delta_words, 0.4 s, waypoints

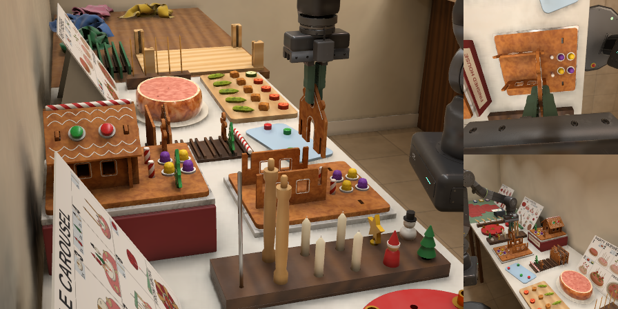R 153 363 1092, 0 100 0, 97 0 25, 6. Base. Camera 580, 0 40 91, 100 0 0

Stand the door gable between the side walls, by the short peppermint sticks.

R down 45 open 1 B500500500
